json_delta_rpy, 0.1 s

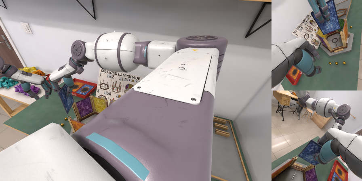R 551 111 303, -1 8 -100, -22 97 9, 0, tips 21 46 153, 34 65 155, 8 64 155. L 586 300 229, -1 0 -100, -55 84 0, 26, tips 22 -35 153, 34 -81 155, 9 -81 154. Base. Camera 105 -287 723, 78 7 -62, 12 -99 5

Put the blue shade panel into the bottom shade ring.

{"right": {"position": {"x": 0.0, "y": 1.2, "z": -1.9}, "rotation": {"roll": 0.1, "pitch": -0.7, "yaw": 2.0}}}
